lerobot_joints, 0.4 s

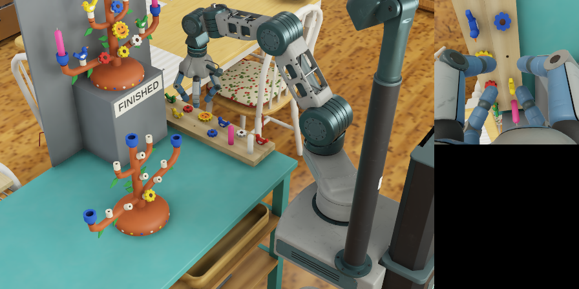R joints 40 -38 31 77 -6 71 -32, 641 -105 979, 2 3 -100, 81 59 4, 46, tips 0 -33 157, 33 0 158, 0 33 158, -32 0 157. Torso joints 574. Base. Camera -417 1143 2072, 49 -62 -62, -79 -61 -1
{"j1.pos": 40.1, "j2.pos": -38.4, "j3.pos": 30.7, "j4.pos": 77.0, "j5.pos": -5.6, "j6.pos": 71.0, "j7.pos": -32.5, "grip.pos": 29, "thumb_x.pos": 0.0, "thumb_y.pos": -32.5, "thumb_z.pos": 157.0, "index_x.pos": 32.6, "index_y.pos": 0.0, "index_z.pos": 157.7, "middle_x.pos": 0.0, "middle_y.pos": 32.5, "middle_z.pos": 157.7, "ring_x.pos": -32.3, "ring_y.pos": 0.0, "ring_z.pos": 157.4, "t1.pos": 574.5, "forward.pos": 0.0, "left.pos": 0.0, "turn_left.pos": 0.0}

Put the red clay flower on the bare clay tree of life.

{"j1.pos": 31.9, "j2.pos": -25.0, "j3.pos": 51.4, "j4.pos": 50.8, "j5.pos": 0.1, "j6.pos": 77.6, "j7.pos": -53.9, "grip.pos": 29, "thumb_x.pos": 0.0, "thumb_y.pos": -33.3, "thumb_z.pos": 157.0, "index_x.pos": 32.7, "index_y.pos": 0.0, "index_z.pos": 157.6, "middle_x.pos": 0.0, "middle_y.pos": 32.6, "middle_z.pos": 157.7, "ring_x.pos": -32.1, "ring_y.pos": 0.0, "ring_z.pos": 157.4, "t1.pos": 574.5, "forward.pos": 0.0, "left.pos": 0.0, "turn_left.pos": 0.0}
